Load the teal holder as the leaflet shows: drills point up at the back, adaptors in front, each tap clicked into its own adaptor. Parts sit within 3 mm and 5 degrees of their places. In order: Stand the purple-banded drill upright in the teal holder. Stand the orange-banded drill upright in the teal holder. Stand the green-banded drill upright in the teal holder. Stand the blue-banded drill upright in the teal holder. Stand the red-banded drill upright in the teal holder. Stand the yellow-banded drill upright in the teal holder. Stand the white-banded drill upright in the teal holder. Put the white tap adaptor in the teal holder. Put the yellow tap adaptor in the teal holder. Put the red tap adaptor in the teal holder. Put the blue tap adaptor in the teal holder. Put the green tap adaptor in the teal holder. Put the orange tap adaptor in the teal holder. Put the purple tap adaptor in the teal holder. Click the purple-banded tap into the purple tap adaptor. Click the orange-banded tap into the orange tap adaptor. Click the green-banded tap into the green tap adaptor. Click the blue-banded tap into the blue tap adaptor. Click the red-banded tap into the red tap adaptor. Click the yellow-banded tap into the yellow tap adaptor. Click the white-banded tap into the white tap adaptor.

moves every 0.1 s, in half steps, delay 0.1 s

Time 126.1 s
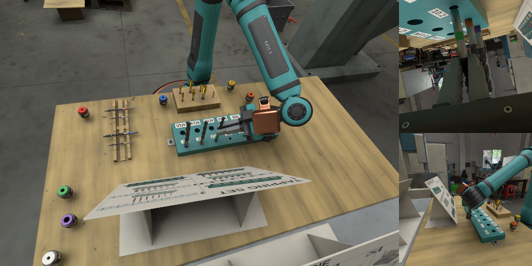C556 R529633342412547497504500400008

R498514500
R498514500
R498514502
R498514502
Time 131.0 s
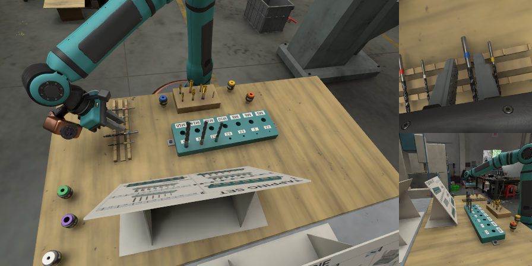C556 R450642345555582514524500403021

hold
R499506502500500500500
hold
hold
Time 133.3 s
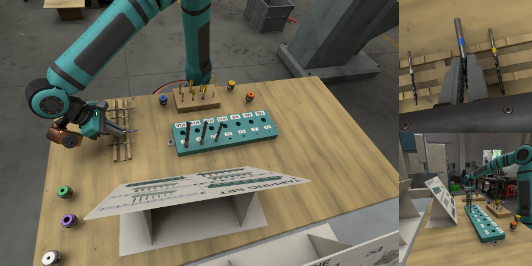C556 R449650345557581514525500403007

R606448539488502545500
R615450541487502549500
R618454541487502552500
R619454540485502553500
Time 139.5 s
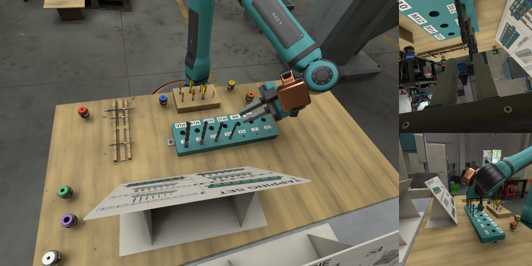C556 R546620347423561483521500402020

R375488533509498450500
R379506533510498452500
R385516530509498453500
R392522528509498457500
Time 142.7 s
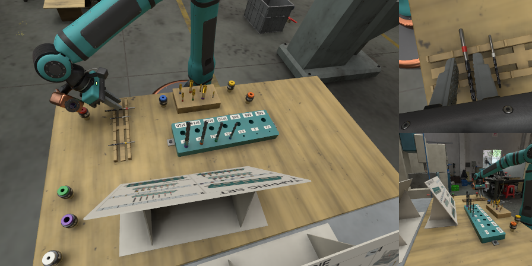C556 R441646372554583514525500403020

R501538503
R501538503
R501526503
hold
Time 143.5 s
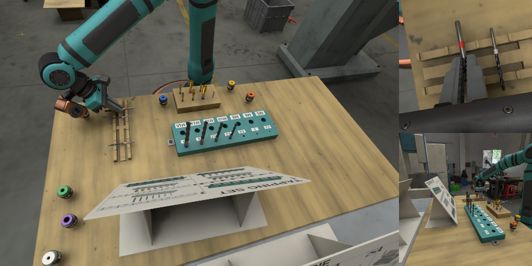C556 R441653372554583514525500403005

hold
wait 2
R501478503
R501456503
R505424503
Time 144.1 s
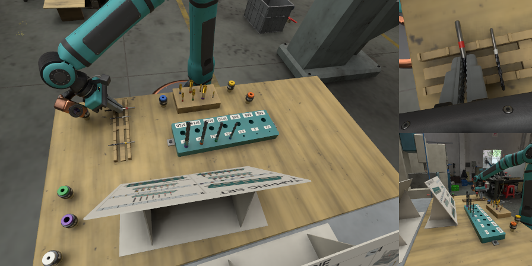C556 R441652372554583514525500403005

R514402504498500503500
R535388505498500511500
R557386508494502520500
R586402510493502529500
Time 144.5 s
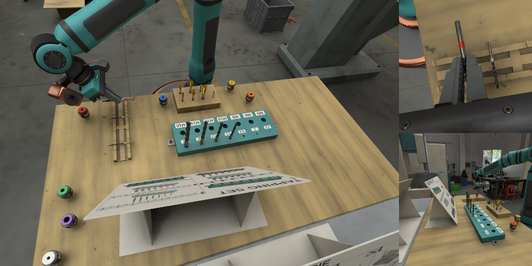C556 R443640373552584513525500403005

R606422510490502537500
R621450511487500542500
R628470513488500546500
R629488514487502547500
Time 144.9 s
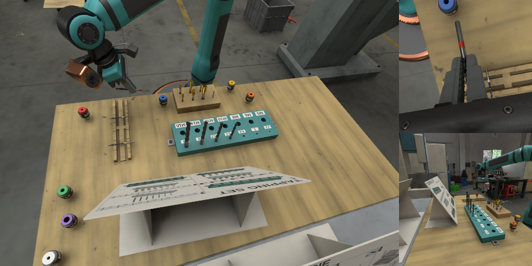C556 R460626374534594509525501403005

R627498513486502545500
R617502508486502543500
R608504504486500539500
R599504501488500537500
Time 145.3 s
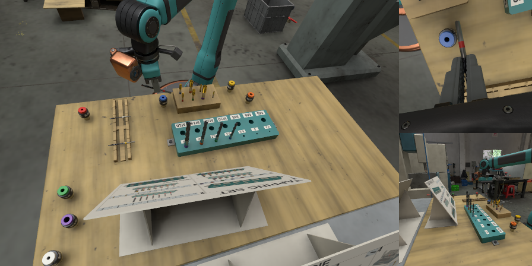C556 R477626375512599504524501403005

R592506496490500534500
R586504493490502531500
R583504490492502529500
R581502487492502529500
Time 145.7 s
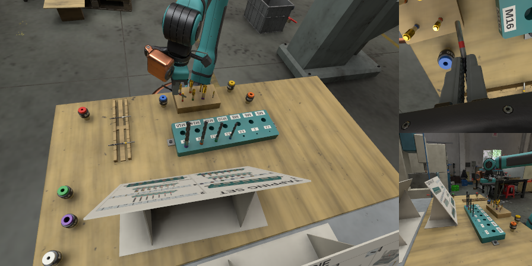C556 R493627375491600498523500403005

R581504484492500530500
R580504482492500530500
R581502478491500530500
R580502474491500530500
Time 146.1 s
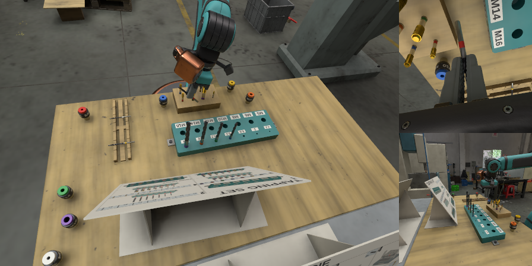C556 R506627372474596494523500403005

R583502472491500530500
R584502467492502533500
R592502462493502536500
R598502455492502538500
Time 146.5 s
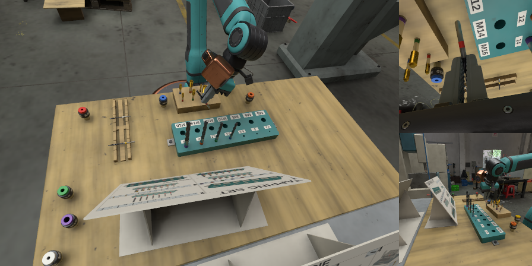C556 R518628368458590490523499403005

R608502447492502542500
R614502441489502546500
R619502437490502547500
R620502438489500549500
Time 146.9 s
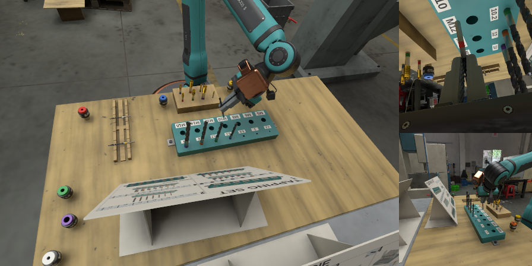C556 R534628360439578486522500402005

R615506441490500546500
R606514447491500542500
R579526461492502532500
R548538478
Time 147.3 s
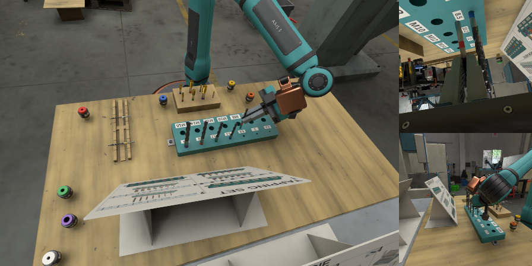C556 R552629351422560483522500402005

R520534492
R504522500
hold
hold
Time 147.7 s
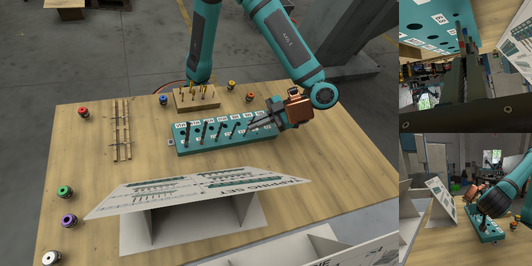C556 R556634349419555482521500402005

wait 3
R498500500
R498504500
R498508500
R498512500
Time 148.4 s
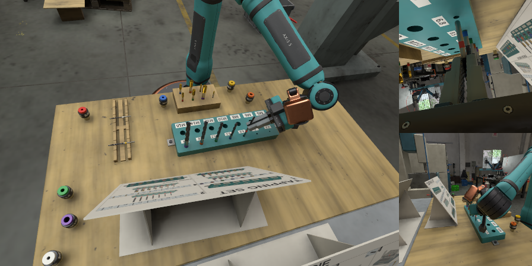C556 R556635349419555482521500402005

R500514502
R500514502
R500514502
R498514502
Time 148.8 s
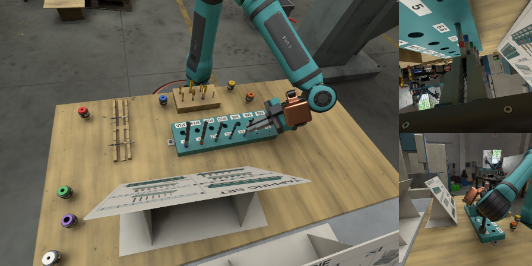C556 R556637349419555482521500402005

R498514502
R498514502
R498514500
R498514500
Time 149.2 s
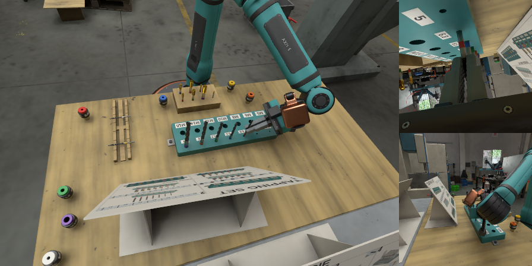C556 R556640349419555482521500402005

R498514500
hold
hold
hold
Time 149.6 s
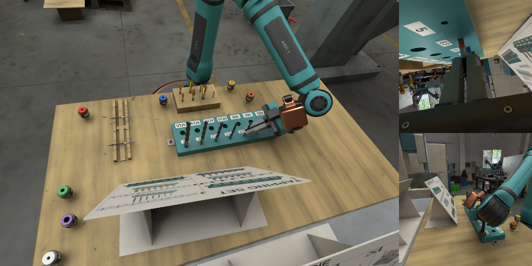C556 R556642349419555483521500402005

R500500502500500500513
hold
hold
hold
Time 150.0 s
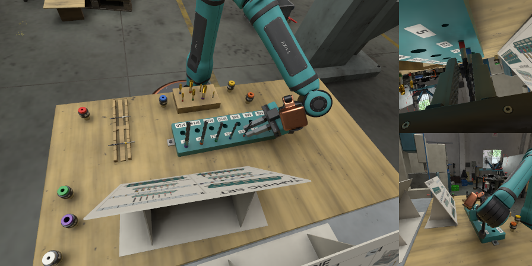C556 R556642349419555483521500402018

hold
R508490504
R526478508
R534452508
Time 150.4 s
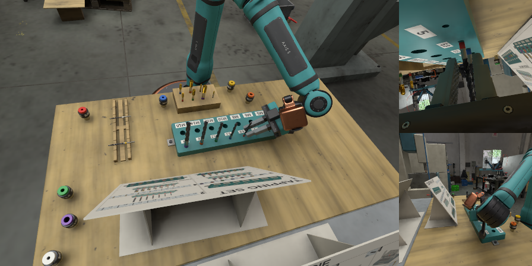C556 R556642349419555483521500402018

R528422508
R506396508500500496500
R480382508502500488500
R446392512504498478500
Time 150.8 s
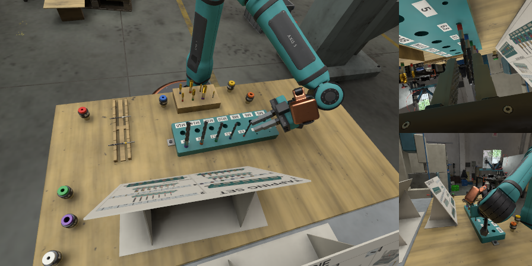C556 R561633350419556482521500402018

R412416516508498466500
R386448522510498456500
R372474525512498448500
R373492525511498446500
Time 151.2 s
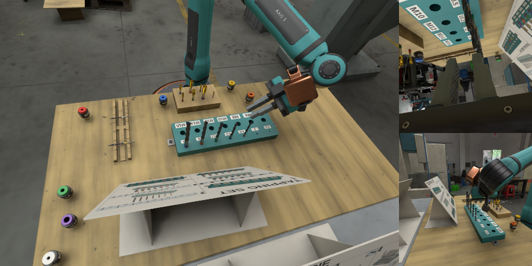C556 R552620351426565484521500402018

R377504523510498448500
R385510519509498451500
R393512516508498455500
R399512510507498459500
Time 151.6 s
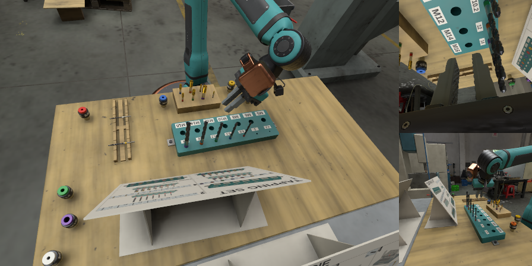C556 R533619355447584489522501402018

R402512505508500460500
R402512501509500462500
R403510497507500461500
R401508493508498461500
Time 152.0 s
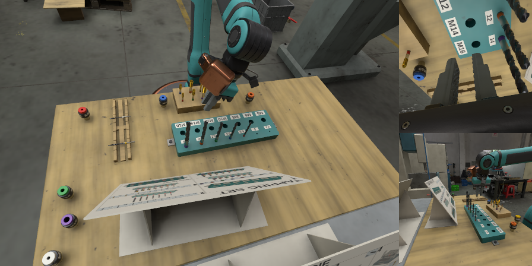C556 R516621356471595494523501403018

R401508488508498462500
R401508483508498461500
R396510478509500460500
R390510473510500456500
